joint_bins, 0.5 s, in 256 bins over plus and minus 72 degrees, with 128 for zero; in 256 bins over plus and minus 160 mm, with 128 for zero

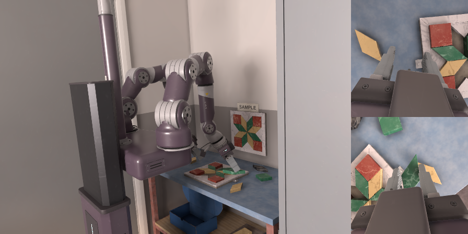R joints -22 28 40 110 59 -28 -4, 412 -146 86, 41 -27 -87, -55 -84 1, 37. L joints 1 35 37 107 -18 -31 1, 461 158 64, 49 -15 -86, -28 -96 1, 56. Torso joints 759. Base. Camera -479 -927 527, 59 79 -16, 79 -61 -8

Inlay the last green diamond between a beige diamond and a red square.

101 133 124 123 127 130 122 0 137 131 126 121 144 136 129 152 128 128 128 128
